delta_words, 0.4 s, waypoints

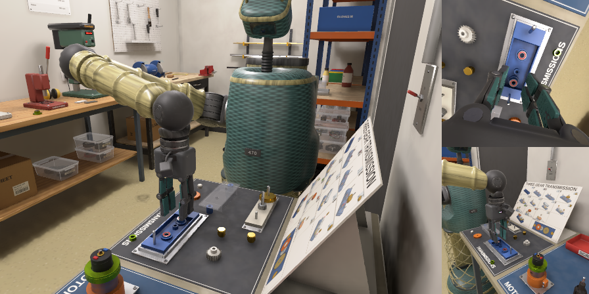R -101 366 630, 0 100 -2, -92 1 40, 37. Camera 429, 0 32 95, 100 -1 0

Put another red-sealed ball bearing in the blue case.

R left 1 down 29 tipaway 5 tipright 2 close 13
